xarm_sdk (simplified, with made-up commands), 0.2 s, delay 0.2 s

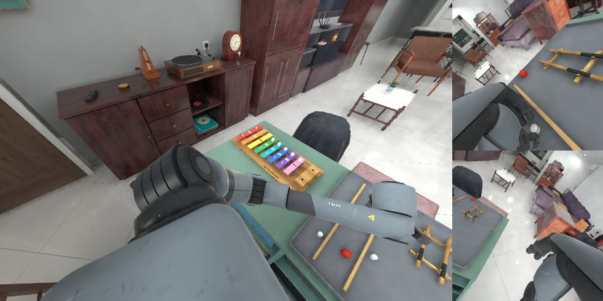R 336 -502 364, 0 0 -100, 100 0 0, 96, tips 17 -13 122, 29 106 123, 6 107 125, -18 107 121. L 630 8 35, -1 0 -100, -100 7 1, 20, tips 17 -28 123, 25 -65 124, 6 -65 124, -13 -40 67. Base. Head 62 46. Camera 88 71 575, 33 61 -72, 88 -47 0
right.set_servo_cartesian([336.0, -502.0, 364.3, -180.0, 0.0, 90.0])
right.set_gripper_position(850)
right.move_thumb(16.8, -12.7, 121.9)
right.move_index(29.1, 106.0, 123.5)
right.move_middle(5.6, 107.0, 124.6)
right.move_ring(-18.0, 106.8, 121.1)
left.set_servo_cartesian([630.2, 8.4, 34.9, 179.3, 0.1, -93.9])
left.set_gripper_position(178)
left.move_thumb(17.1, -28.4, 123.1)
left.move_index(25.2, -65.0, 124.3)
left.move_middle(5.6, -65.0, 124.2)
left.move_ring(-13.1, -40.2, 66.5)
base.move(0.0, 0.0, 0.0)
head.move(62.0, 46.0)

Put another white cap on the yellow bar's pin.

right.set_servo_cartesian([335.9, -501.9, 364.5, -180.0, 0.0, 90.0])
left.set_servo_cartesian([630.5, 7.5, 20.2, 179.4, 0.0, -93.9])
left.set_gripper_position(181)
left.move_thumb(17.2, -28.3, 123.1)
left.move_index(24.8, -65.0, 124.3)
left.move_middle(5.6, -65.1, 124.2)
left.move_ring(-13.4, -40.8, 65.9)
